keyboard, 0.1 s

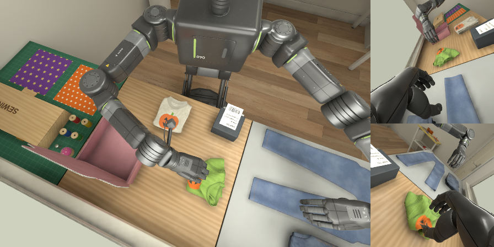R 24 646 80, 10 99 -4, 96 -10 -28, 44, tips 15 17 124, 21 76 125, 4 76 125, -13 77 121, -28 79 109. L 408 608 -44, -14 99 1, 99 14 -1, 47, tips 15 -16 125, 21 -77 126, 4 -78 125, -13 -78 122, -27 -80 110. Base. Camera 779, -1 93 37, 100 1 0

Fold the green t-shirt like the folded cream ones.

R> d1 w1 L> a3 f1
